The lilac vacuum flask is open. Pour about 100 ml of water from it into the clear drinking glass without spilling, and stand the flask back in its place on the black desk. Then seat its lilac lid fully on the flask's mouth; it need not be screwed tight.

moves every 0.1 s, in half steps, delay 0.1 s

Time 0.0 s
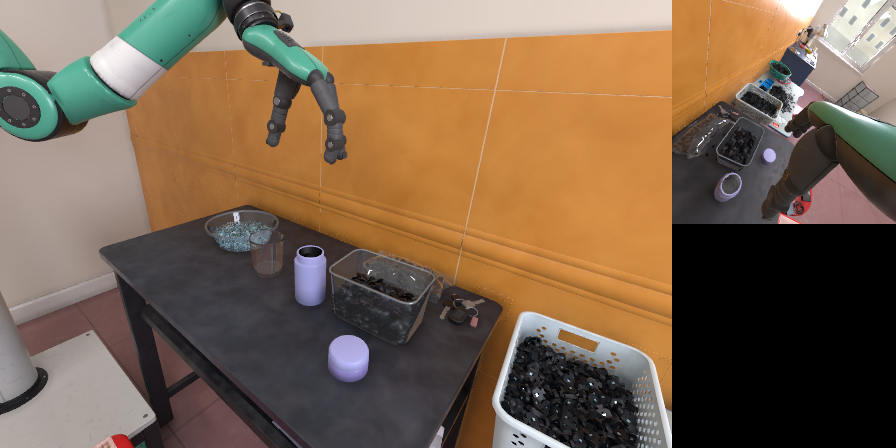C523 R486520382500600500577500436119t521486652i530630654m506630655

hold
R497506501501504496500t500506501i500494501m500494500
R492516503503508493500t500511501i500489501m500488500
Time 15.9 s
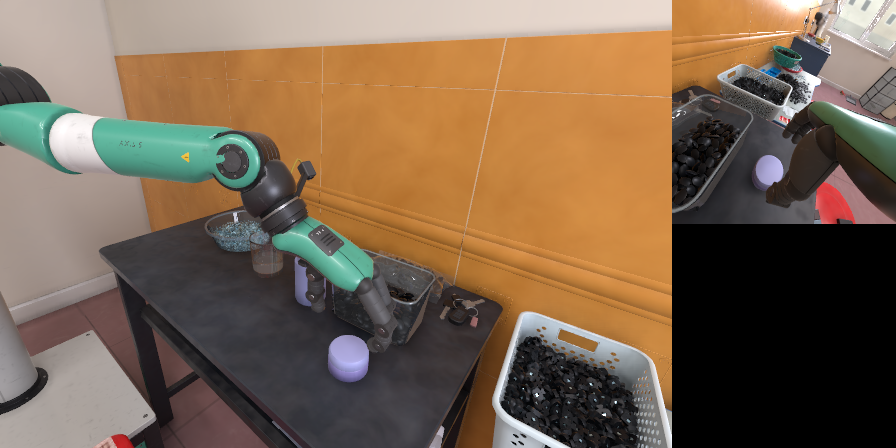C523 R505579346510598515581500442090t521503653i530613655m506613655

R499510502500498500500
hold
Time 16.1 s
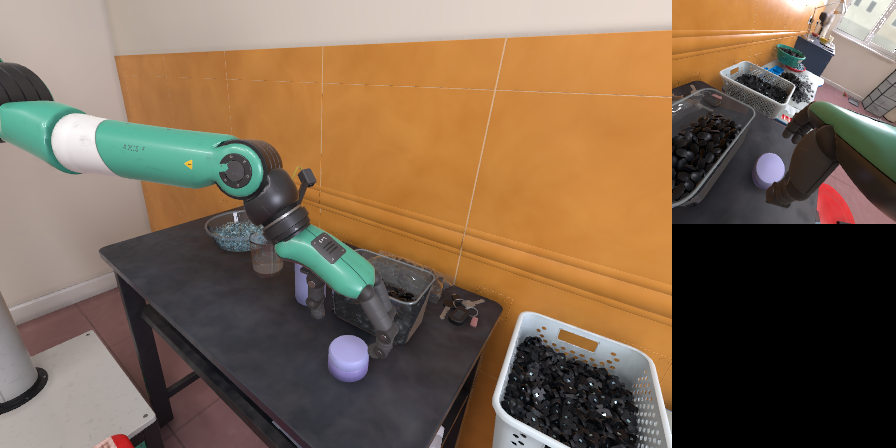C523 R505581346509598514582500443090t521503653i530613655m506613655

hold
R501514503t500502500i500497500m500497500
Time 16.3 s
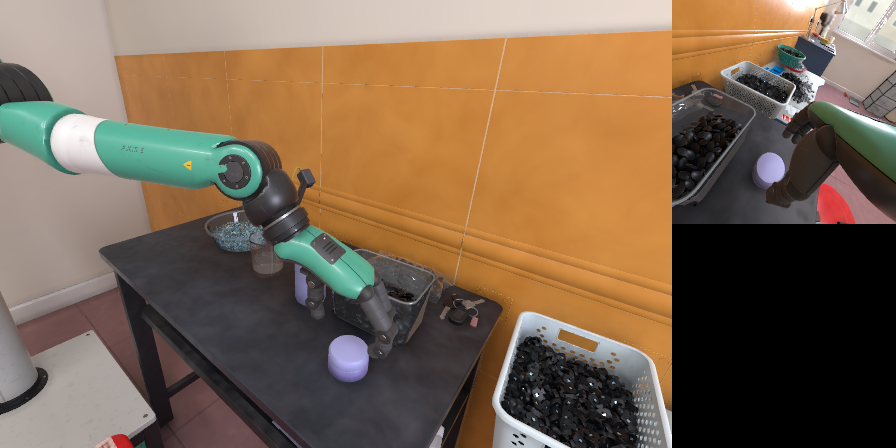C523 R505581346510598515582500443090t521503653i530613655m506613655

R502528505t500504500i500495500m500495500
R504540506t500504500i500495500
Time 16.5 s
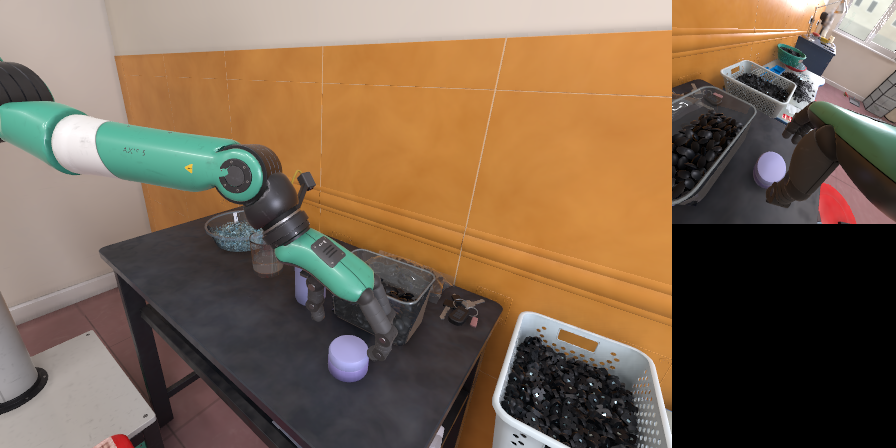C523 R505584346509598515582501443086t521504653i530610655m506610655

R506548507t500504500i500495500m500495500
R504546506t500504500i500497500m500497500
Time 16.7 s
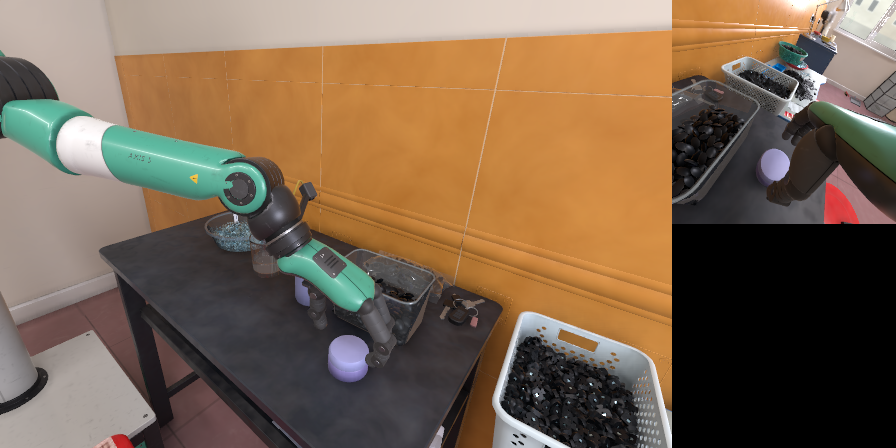C523 R506590347509598515582501443081t521506653i530607655m506608655

R502532505t500502500m500499500
R501522503t500509500i500494500m500497499
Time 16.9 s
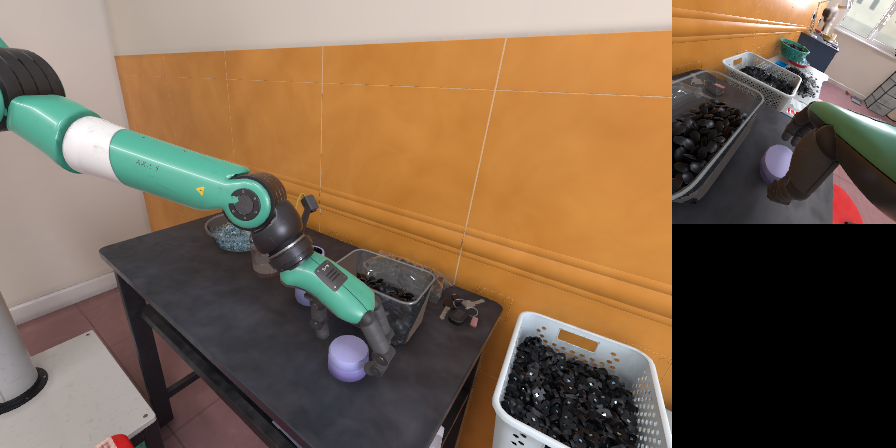C523 R506594348509598515582501443077t521509653i530606655m506606655

R501516503t500501500i500499500m500499500
Ri500501500
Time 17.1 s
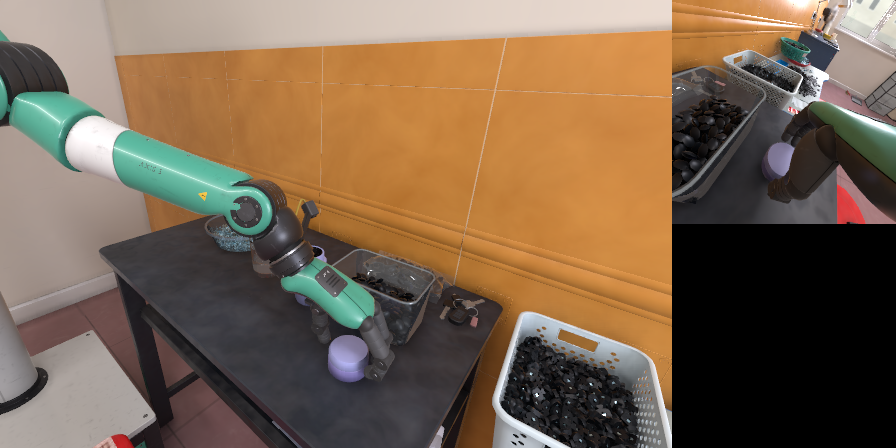C523 R506596348509598515582501443070t521513653i530603655m506605654

R502502501t500497500m500501500
Rt500499500
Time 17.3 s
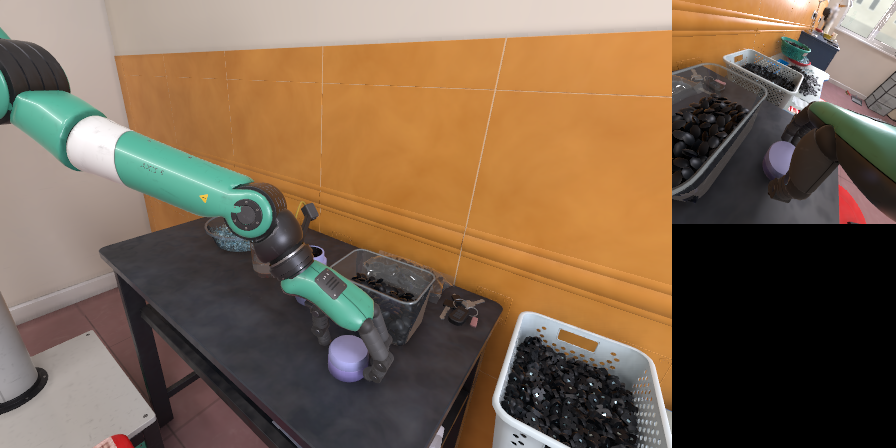C523 R506596348510598514582500443074t521511653i530605655m506605655

hold
Rt500502500i500497500m500497500
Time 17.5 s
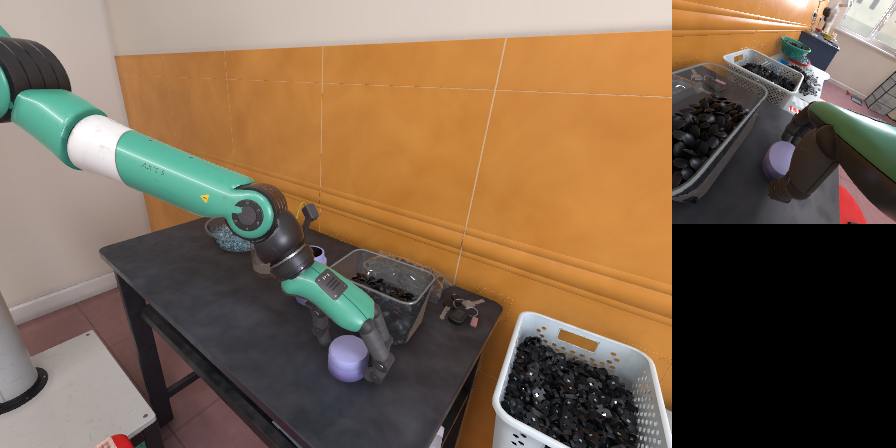C523 R507596348510598514582500443075t521510653i530605655m506606654

Rt500505500i500495500m500495500
Ri500495500m500495500
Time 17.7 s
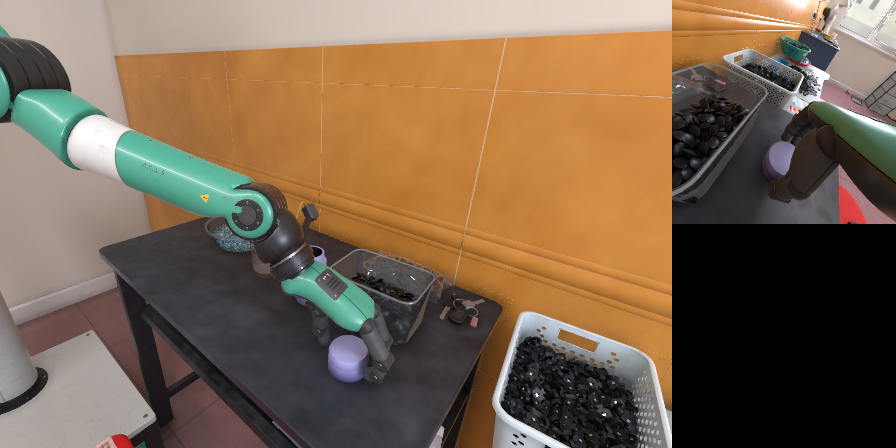C523 R507596348510598514582500443070t521512653i530603655m506603654

Rt500504500i500495500m500495500
Rt500504500i500495500m500495500
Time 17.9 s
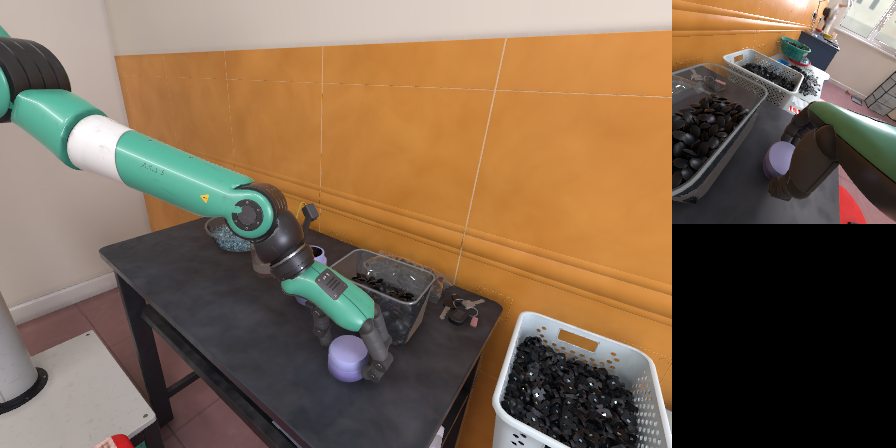C523 R507596348510598515582500443066t521514653i530600655m506601654

Ri500495500m500495500
Rt500504500i500495500m500495500
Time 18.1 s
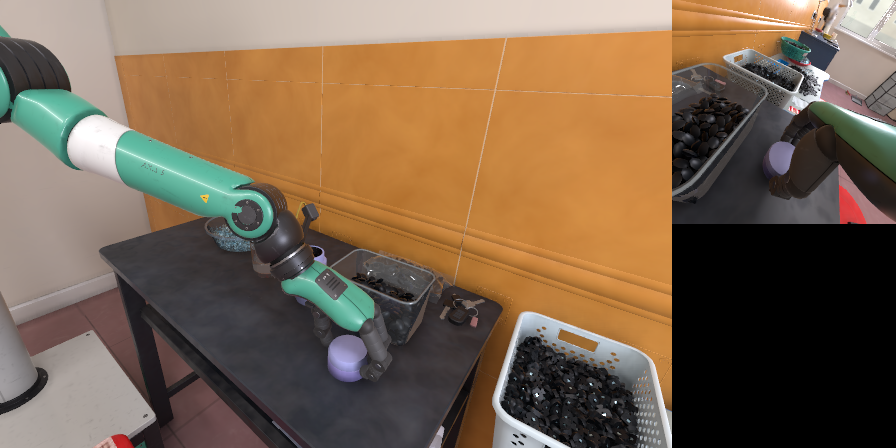C523 R507596348510598515582500443060t521516653i530597655m506597654

Rt500499500i500501500m500495500
Rt500505500i500497500m500499500
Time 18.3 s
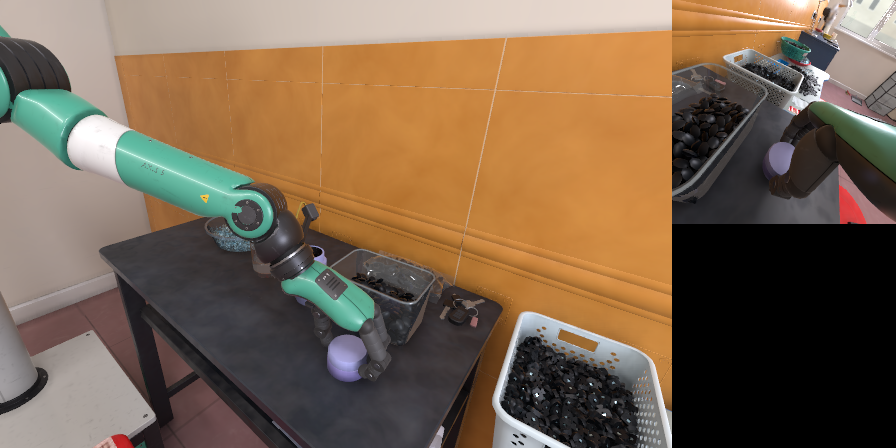C523 R507596348510598515582500443060t521515654i530596655m506595655

Rt501518498i500489499m500496499
Rt502530495i500482497m500493498
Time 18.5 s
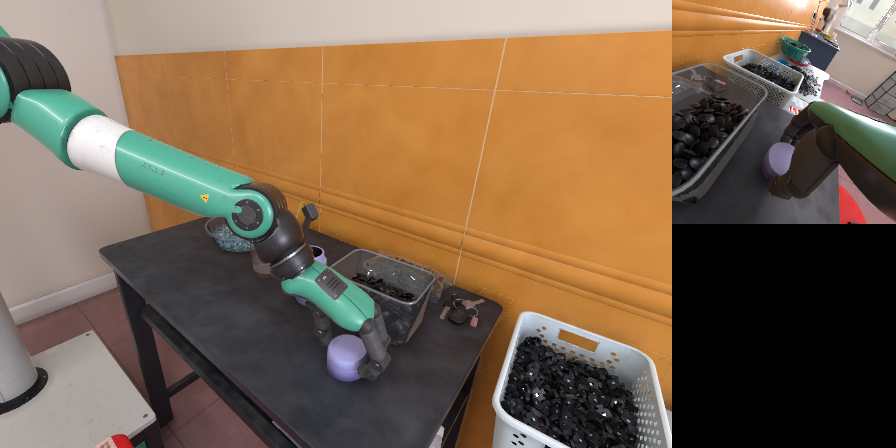C523 R507596348510598515582500443059t521516654i530596655m506595655

Rt502531494i500481496m500491497
Rt502532493i499478495m500488497
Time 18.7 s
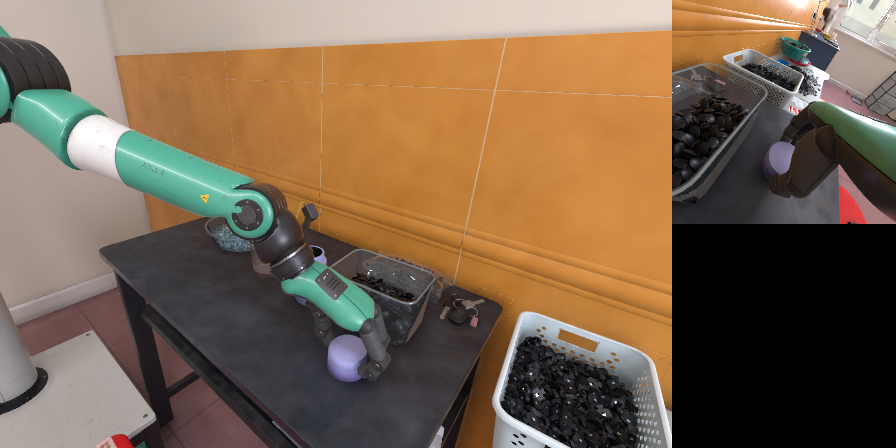C523 R507596348510598514582500443056t521518653i530595655m505595654

hold
R500498500
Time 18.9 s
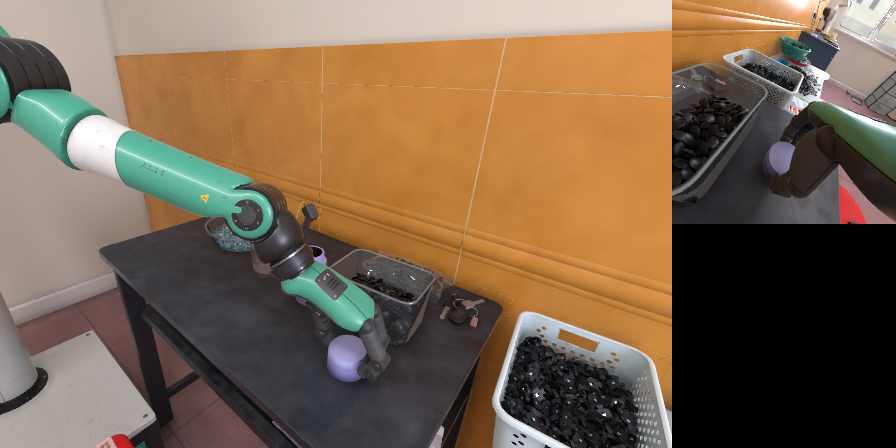C523 R507596348510598515582500443056t521518653i530595654m505594654

Ri500479496
hold
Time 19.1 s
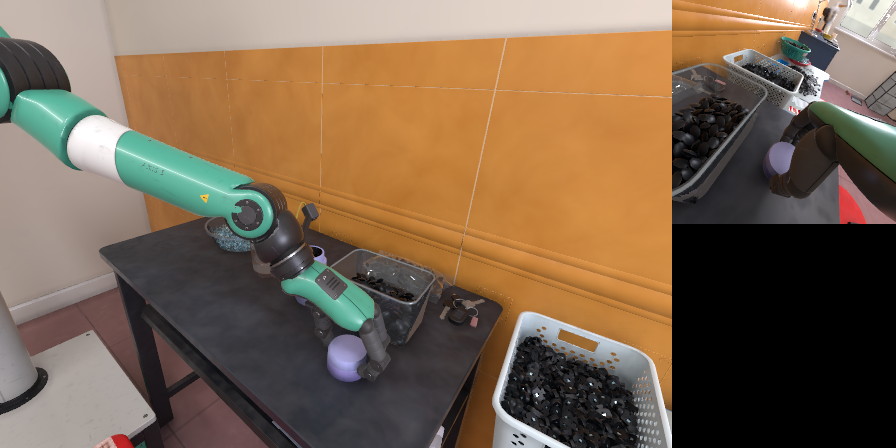C523 R507596348510598514582500443056t521518653i530595654m505594654

R500498500
R501488498
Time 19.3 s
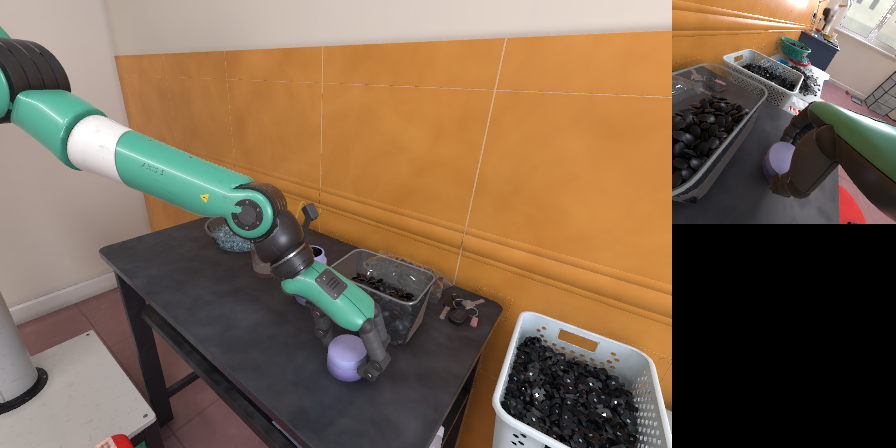C523 R507596348510598514582500443056t521518653i530595655m505594654

R500474500498498499500
R500454500498484499500
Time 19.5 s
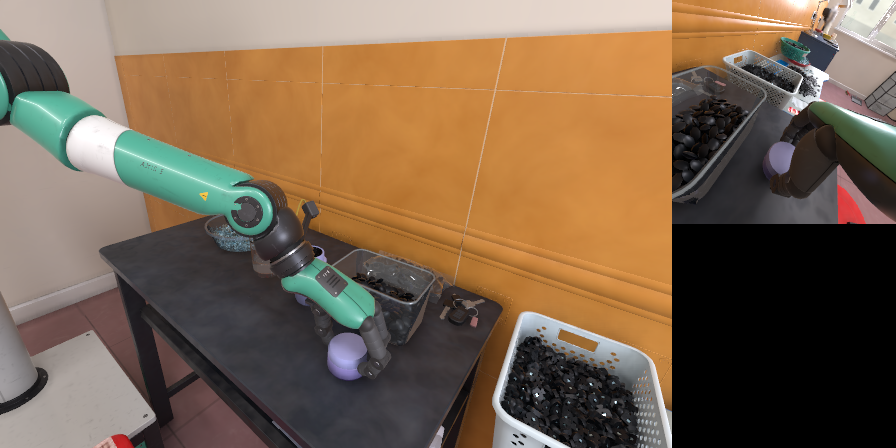C523 R507594348510598514582500443056t521518653i530595655m505594654

R499438504496468500500
R497426507494458500500
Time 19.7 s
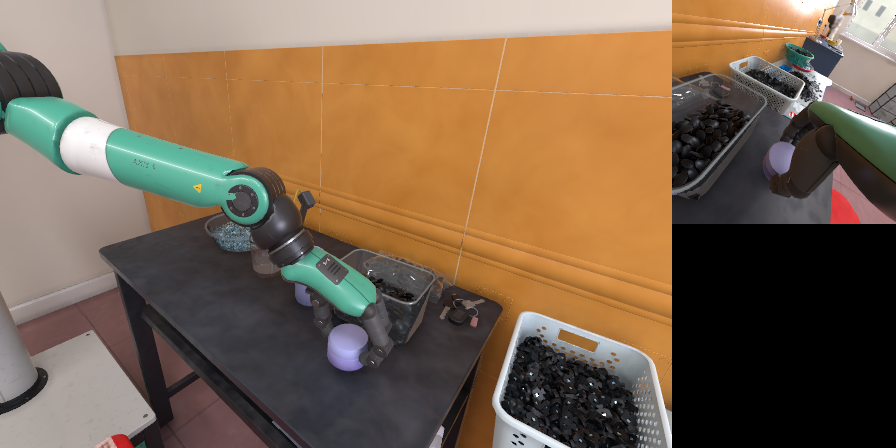C523 R506586348508599513589499453056t521518653i530595655m505594654

R493428517494452500500
R490434524495450502500
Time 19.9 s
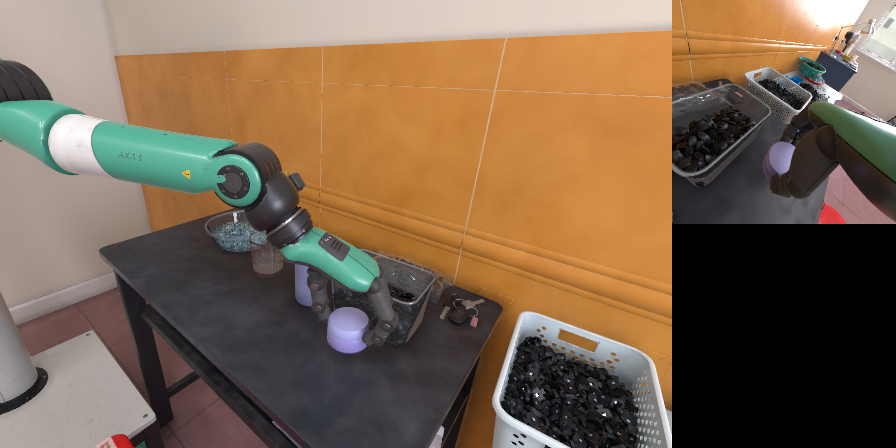C523 R506578350506599512595497470056t521518653i530595655m505594654

R490438530495450502500
R486446540495448502500
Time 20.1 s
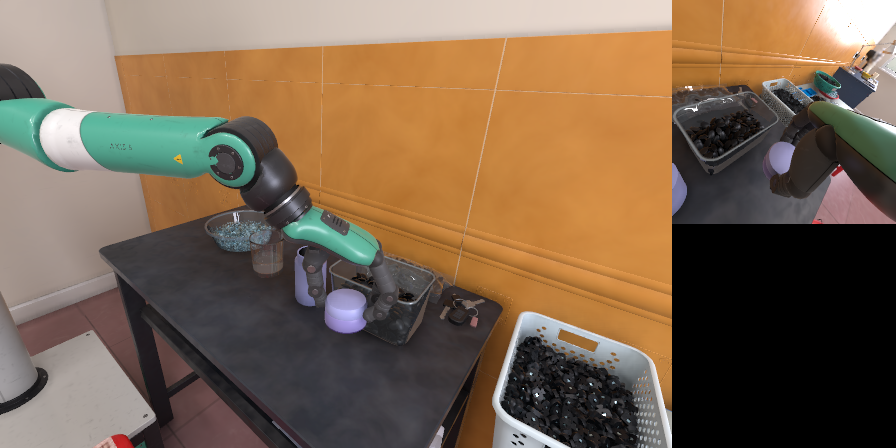C523 R504571353504599510599497489056t521518653i530595655m505594654

R481454548495448502500
R475462557496450500500
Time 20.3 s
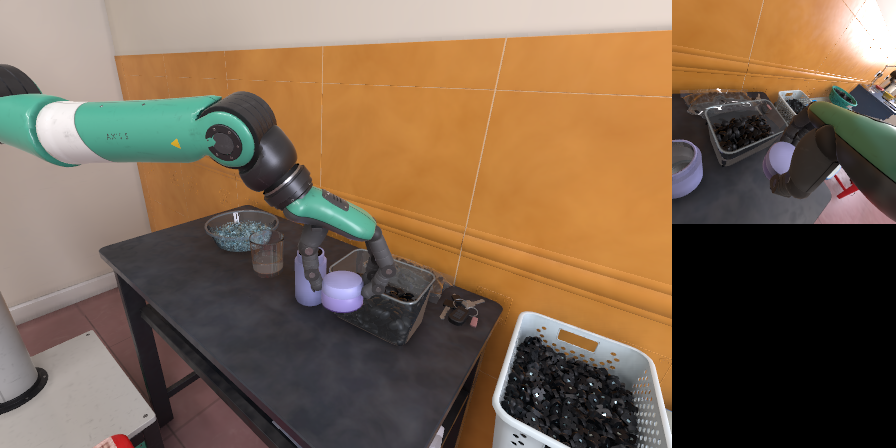C523 R502566358502600507600498509056t521518653i530595655m505594654

R472472564495450502500
R473480569495448502500
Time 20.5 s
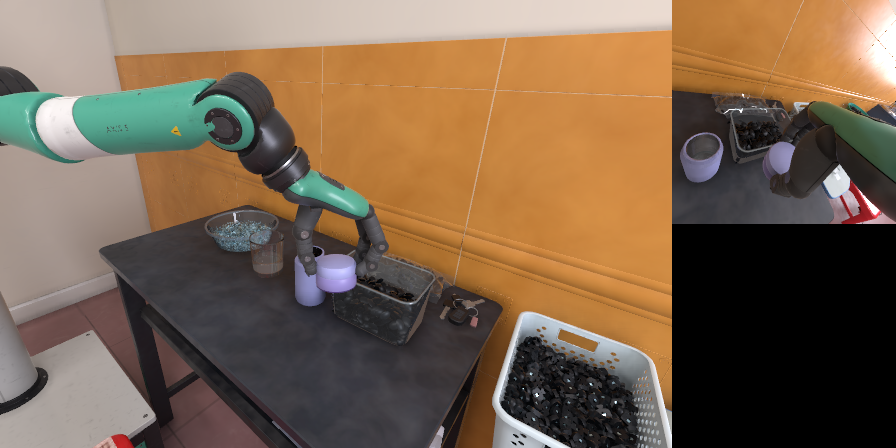C523 R499563365501600505596498528056t521518653i530595655m505594654

R471484572495448502500
R468494575495450502500
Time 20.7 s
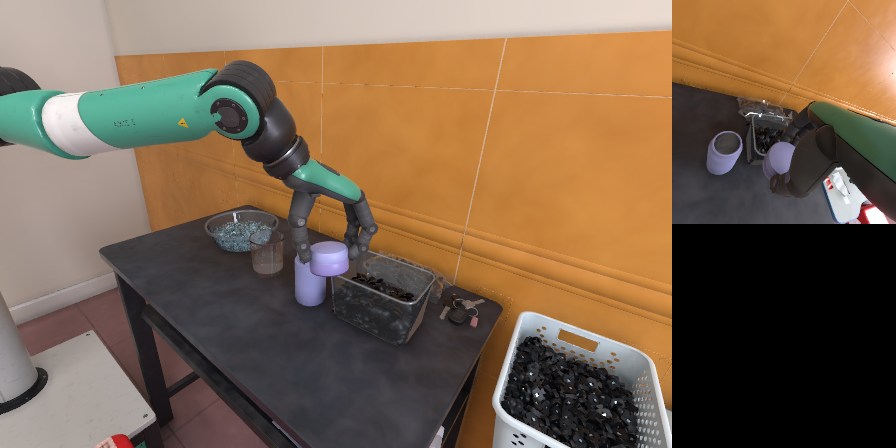C523 R495561373500600502589499546056t521518653i530595655m505594654

R468500575495450502500
R469504572495450502500
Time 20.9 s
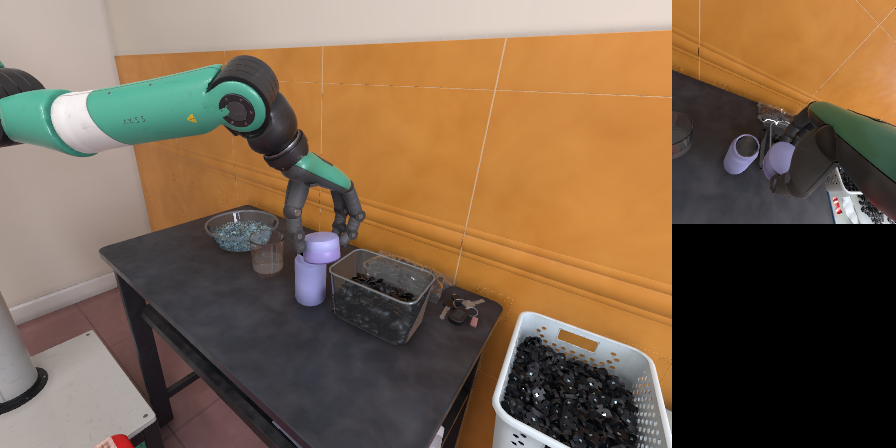C523 R492561381499600499578501562056t521518653i530595655m505594654

R472508564495450502500
R476512555495450502500
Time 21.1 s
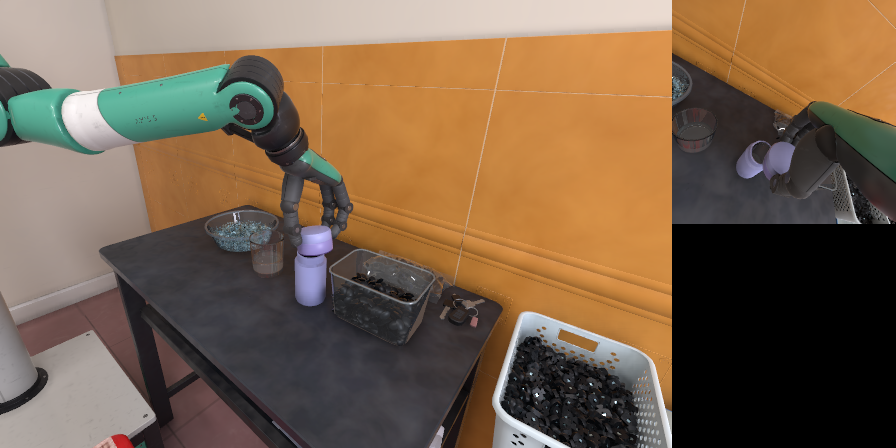C523 R489561387500600497569502573056t521518653i530595655m505594654

R482514546495452502500
R487516532497466503500
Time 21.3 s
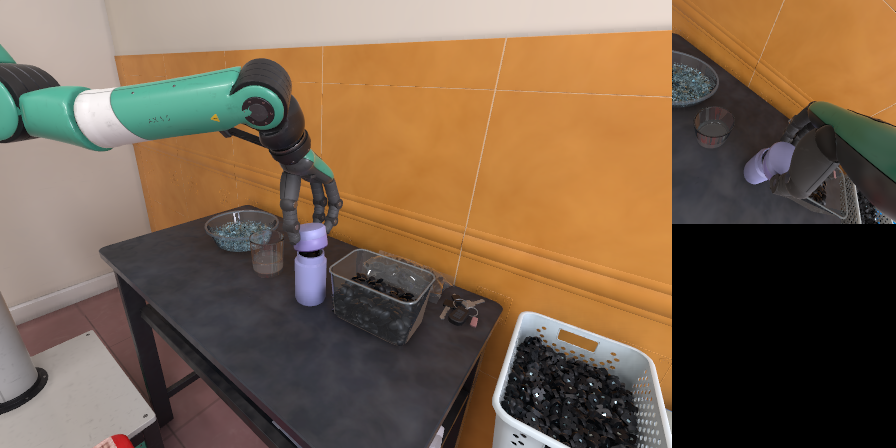C523 R486563393500600494550505587056t521518653i530595655m505594654

R493514517499482502500
hold
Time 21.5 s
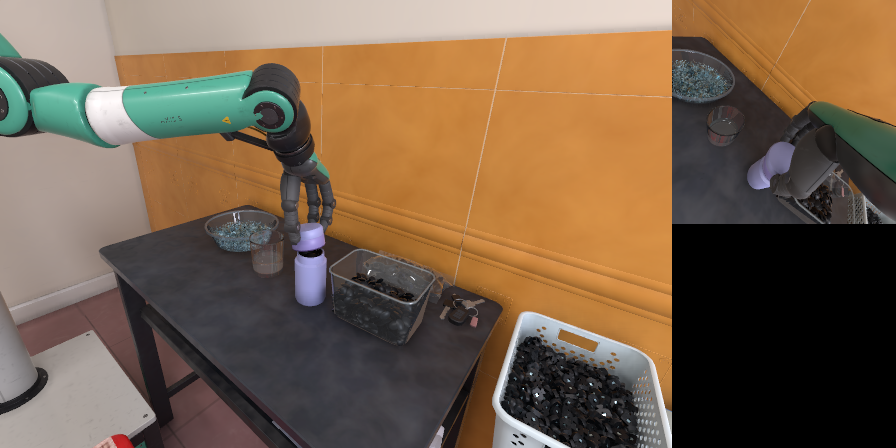C523 R486565395500600493544506590056t521518653i530595655m505594654

hold
hold
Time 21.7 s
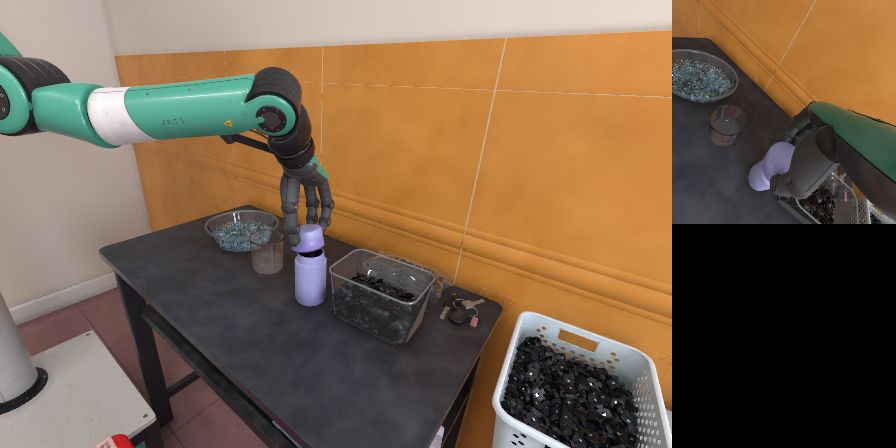C523 R485565395500600494542506590056t521518653i530595655m505594654

R500500500
R500502500
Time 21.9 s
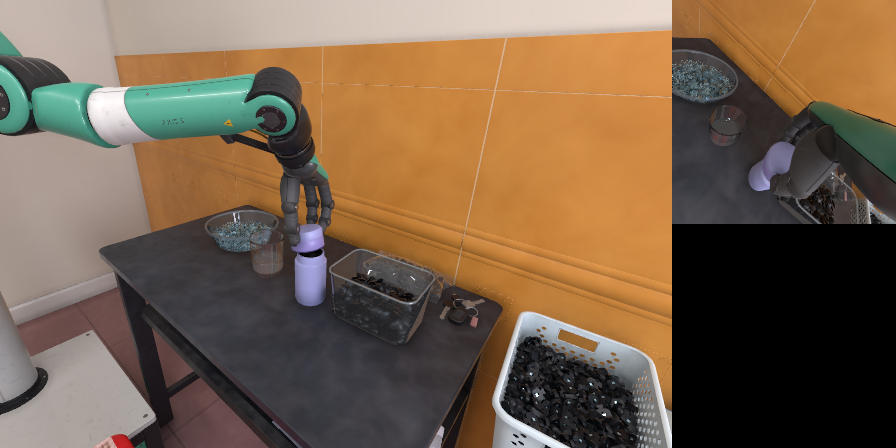C523 R485565395500600494542506590056t521518653i530595655m505594654

R502508501
R504512500497500501500
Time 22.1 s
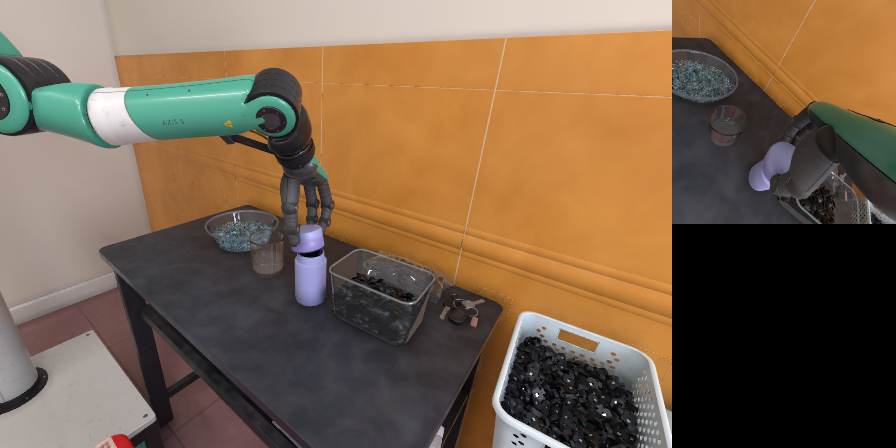C523 R486566395500600494543506590056t521518653i530595655m505594654

R505510498
R505504498
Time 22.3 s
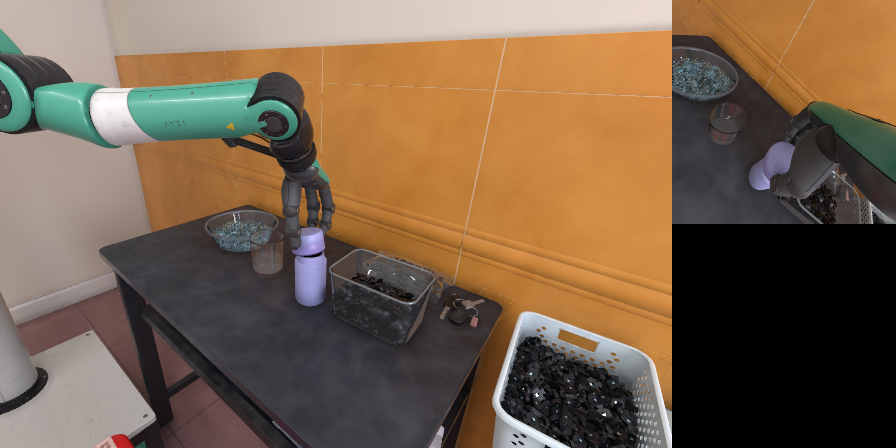C523 R486567395499600493542507590056t521518653i530595655m505594654

R505502498
R506502496
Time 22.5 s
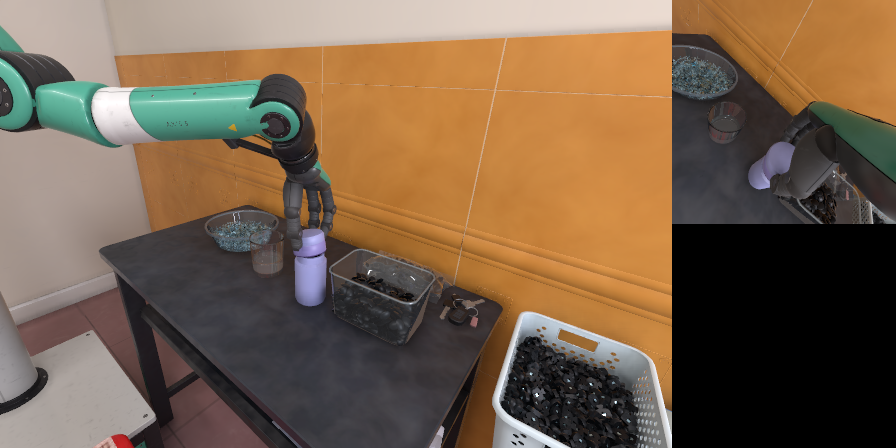C523 R487567395499600493542507590056t521518653i530595655m505594654

R505502493505500504500
R507502494511500511500
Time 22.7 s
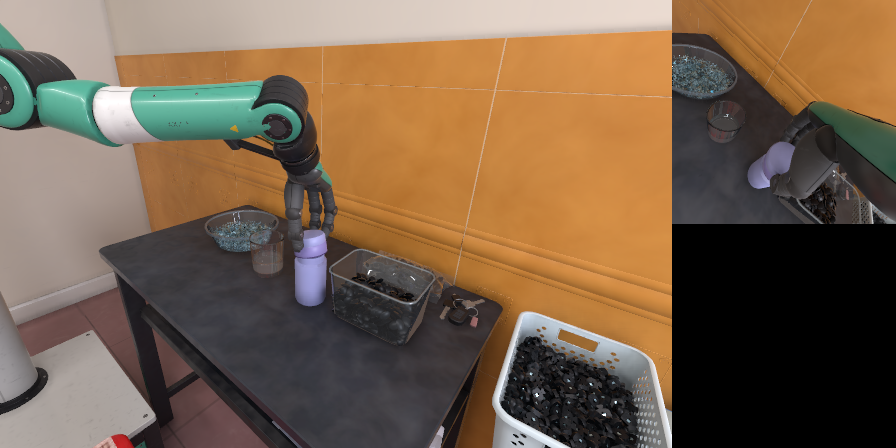C523 R487568394498600494542506590056t521518653i530595655m505594654

R509506493513500516500
R507508494515500517500
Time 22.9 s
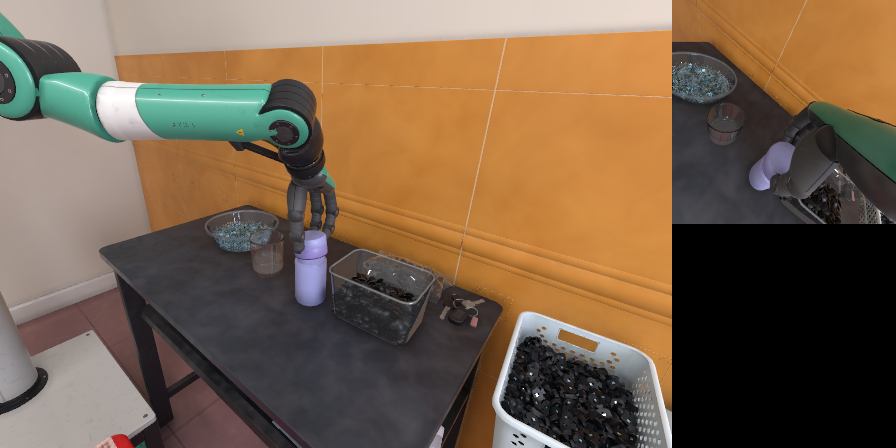C523 R488569394492600499542504591056t521518653i530595655m505594654

R506510496512500513500
R503512497509500510500
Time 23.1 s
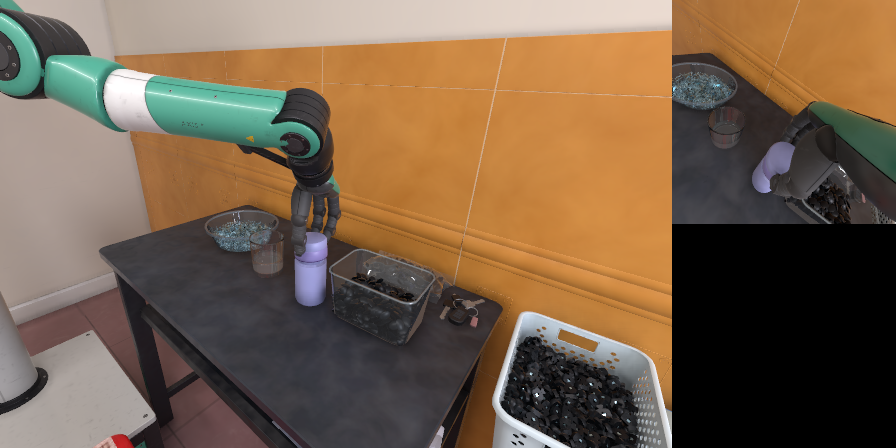C523 R488570394486599504542502591056t521518653i530595655m505594654

R501506498
hold
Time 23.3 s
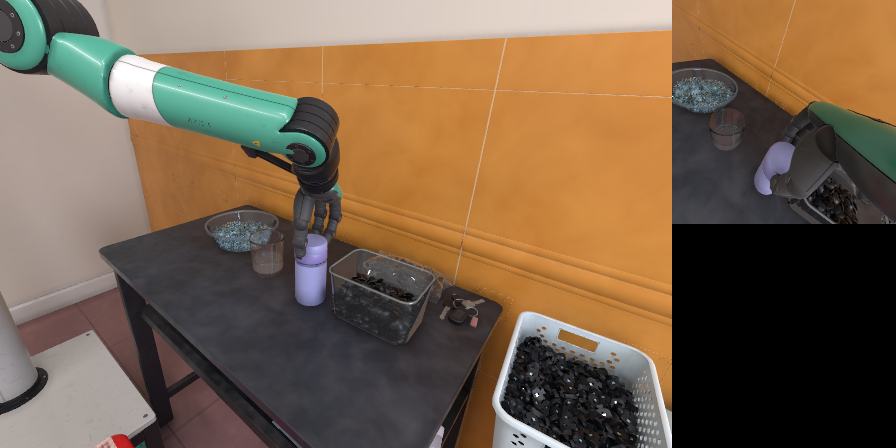C523 R488571394484598506542501591056t521518653i530595655m505594654

hold
R500508500
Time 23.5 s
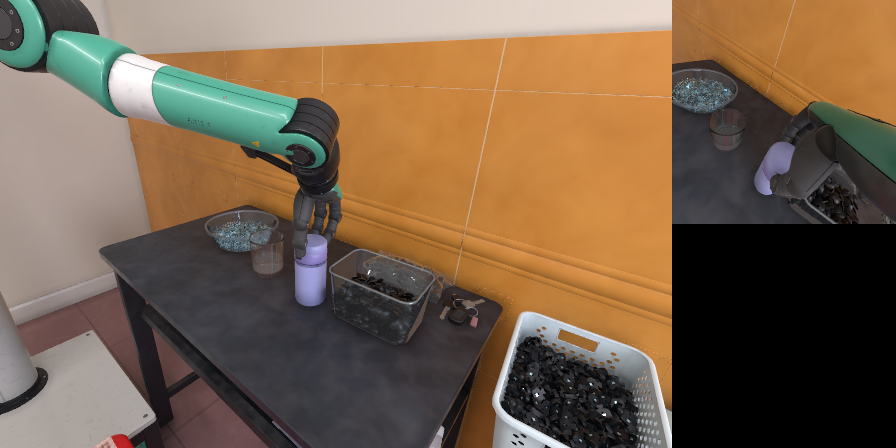C523 R488571394484598506542501591056t521518653i530595655m505594654

R500516500500502500500
R498516499499512502500
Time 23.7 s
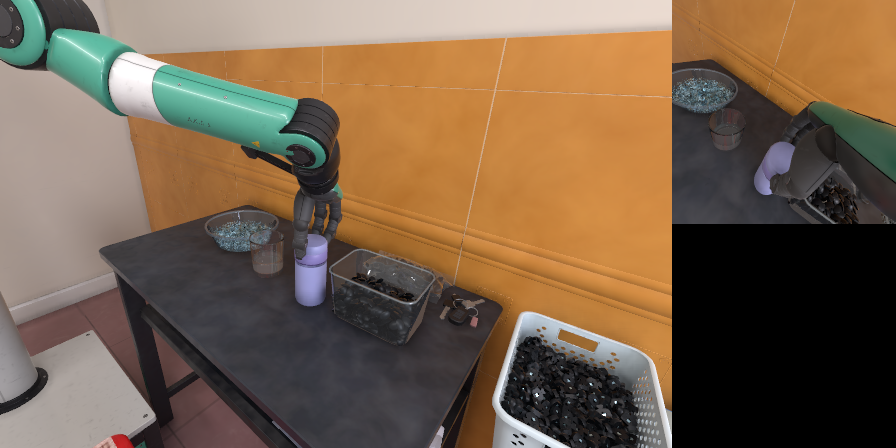C523 R489571394484599507542501591056t522518653i530595654m505594654

R496516499497524501500
R496516499498534499500
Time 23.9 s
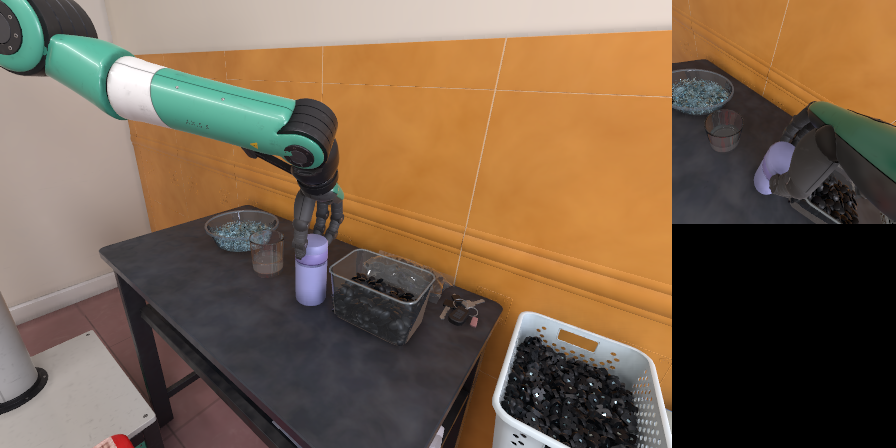C523 R489571394484598508550501587056t522518653i531595654m505594654

R496516499500548500500
R494516498500558500500
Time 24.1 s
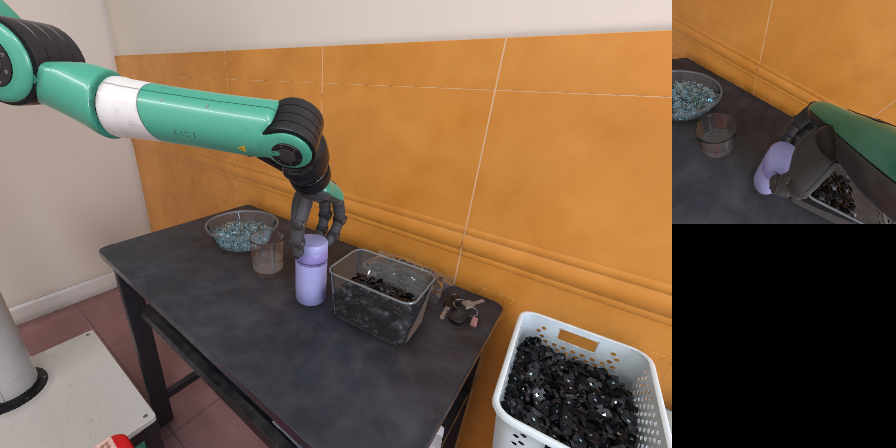C523 R489571394486598510560501580056t522518653i531595654m505594654

R494516498499568502500
R493516497499580502500
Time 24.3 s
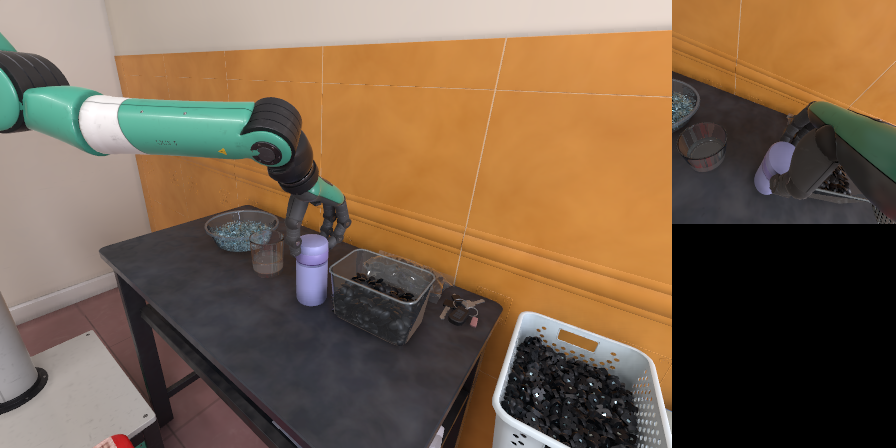C523 R489571394488598513577501564056t522518653i530595654m505594654

R493516497498586499500
R493516497497584501500
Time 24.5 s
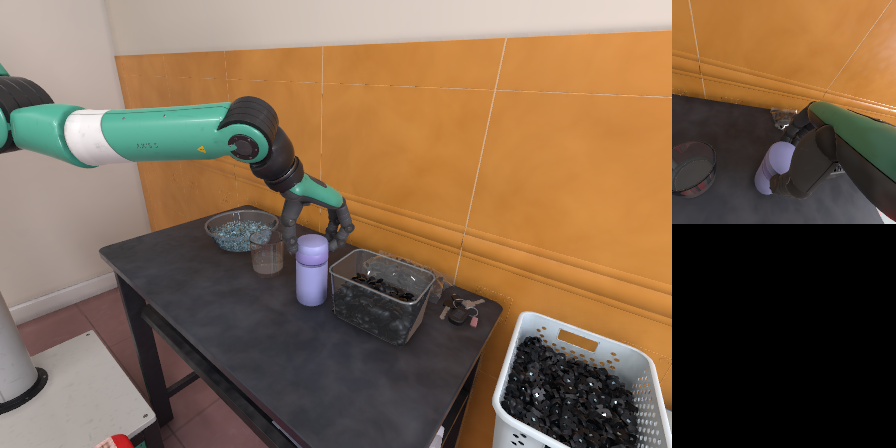C523 R489571393494598517596501529056t522518653i531595654m505594654

R493516497499582502500
R492516499499582502500
